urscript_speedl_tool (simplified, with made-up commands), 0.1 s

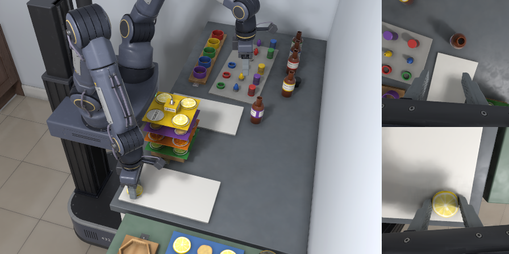R -158 1003 750, 0 100 0, -13 0 -99, 46. L 206 809 1135, 12 99 -2, -13 0 -99, 56. Camera 1876, 1 70 72, 100 -2 0

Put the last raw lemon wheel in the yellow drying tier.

right: speedl(in_tool([0.006, -0.034, -0.123, 0.00, 0.00, 0.00]), a=5)
right: rq_move(153)
left: speedl(in_tool([0.196, -0.109, 0.046, 0.18, 0.10, -0.69]), a=5)
left: rq_move(133)
